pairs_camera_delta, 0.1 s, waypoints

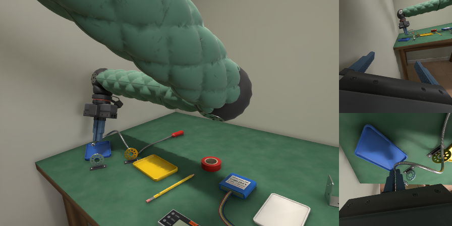R -255 88 785, -9 99 -7, 94 6 -34, 5. L -674 182 413, 57 -20 80, 74 53 -40, 110. Camera 1171, -5 -96 -29

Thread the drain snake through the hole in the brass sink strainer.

R: position x=+64 y=+3 z=+28 rotation rx=-2.7 ry=-1.5 rz=+0.7 grip=-4 | L: position x=+0 y=+0 z=+0 rotation rx=+0.1 ry=+0.0 rz=+0.1
